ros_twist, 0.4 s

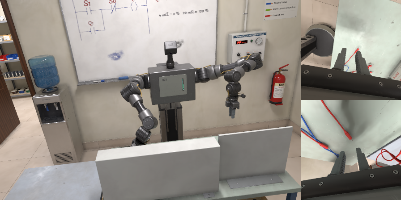R 538 -340 94, -32 -34 -88, 72 -69 0, 28. L 400 360 211, 0 0 -100, 100 0 0, 24. Base. Camera 1724 -261 960, -92 4 -39, 8 99 -9

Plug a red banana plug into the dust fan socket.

right_twist: {linear: {x: -0.012, y: 0.007, z: -0.070}, angular: {x: -0.02, y: 0.02, z: 0.62}}
right_gripper: {position: 0.028}
left_twist: {linear: {x: 0.000, y: 0.000, z: 0.000}, angular: {x: 0.00, y: 0.00, z: 0.00}}
left_gripper: {position: 0.024}
cmd_vel: {linear: {x: 0.000, y: 0.000}, angular: {z: 0.000}}
